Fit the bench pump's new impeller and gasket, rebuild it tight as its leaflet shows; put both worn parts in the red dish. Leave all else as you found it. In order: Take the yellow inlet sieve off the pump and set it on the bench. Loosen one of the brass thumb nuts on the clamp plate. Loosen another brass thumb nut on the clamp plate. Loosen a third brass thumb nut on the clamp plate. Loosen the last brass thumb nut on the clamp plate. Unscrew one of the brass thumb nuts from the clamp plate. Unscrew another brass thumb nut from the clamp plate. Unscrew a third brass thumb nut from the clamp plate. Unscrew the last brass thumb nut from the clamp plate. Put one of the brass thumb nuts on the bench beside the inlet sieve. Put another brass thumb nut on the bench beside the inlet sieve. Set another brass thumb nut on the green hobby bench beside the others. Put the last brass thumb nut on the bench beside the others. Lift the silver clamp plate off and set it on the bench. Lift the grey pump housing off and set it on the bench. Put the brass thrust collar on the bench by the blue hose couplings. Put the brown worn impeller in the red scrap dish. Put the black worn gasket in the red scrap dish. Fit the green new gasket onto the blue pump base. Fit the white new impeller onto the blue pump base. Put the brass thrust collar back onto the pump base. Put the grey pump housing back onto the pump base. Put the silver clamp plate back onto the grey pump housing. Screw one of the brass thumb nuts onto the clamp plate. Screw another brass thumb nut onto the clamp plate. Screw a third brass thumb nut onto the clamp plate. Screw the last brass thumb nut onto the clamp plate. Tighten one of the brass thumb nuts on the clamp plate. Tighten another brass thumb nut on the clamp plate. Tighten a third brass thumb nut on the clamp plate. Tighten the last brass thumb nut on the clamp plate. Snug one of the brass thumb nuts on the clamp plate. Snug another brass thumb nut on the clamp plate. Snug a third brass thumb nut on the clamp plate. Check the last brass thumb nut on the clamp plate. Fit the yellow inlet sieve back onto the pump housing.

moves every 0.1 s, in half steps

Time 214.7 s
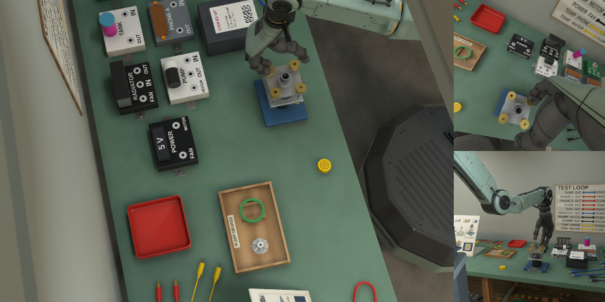C570 R532854432554584491417554514080t519506649i531606650m508606649r487548580e611793424

R494500485500576500500
R491500487500576500500
R491500489500576500500
R489500489500574500500
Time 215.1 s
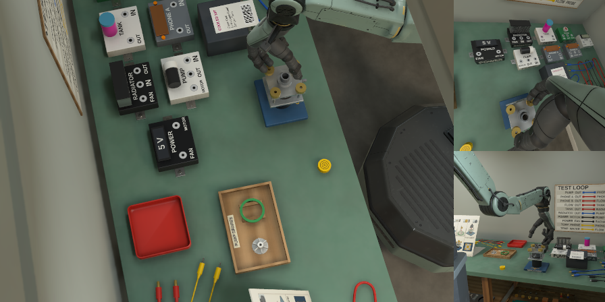C570 R529854428540584462439555558080t519506649i531606650m508606649r487548580e613794423

R489500491502572500500
R487500494502574500500
R485500494500574500500
R484500496500572500500
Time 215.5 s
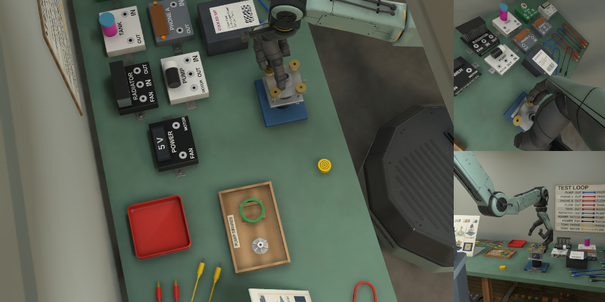C570 R525854426513584447480554582080t519506649i531606650m508606649r487548580e613794421

R486500500500572500500
R486500502500574500500
R485500504500574500500
R487500507500572500500
